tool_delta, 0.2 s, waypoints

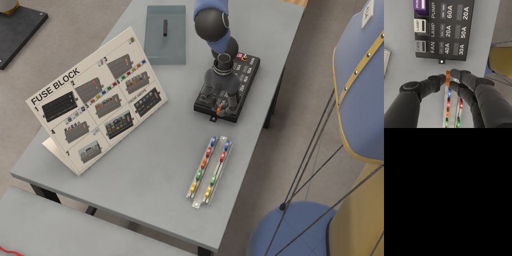R 92 1143 898, -1 100 0, 94 0 -35, 5, tips 0 -15 176, 15 13 178, -15 12 178. Base. Camera 1251, 0 81 58, 100 0 0

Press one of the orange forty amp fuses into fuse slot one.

R542487507500500500495t500506498i500495498m500495498 B500500500
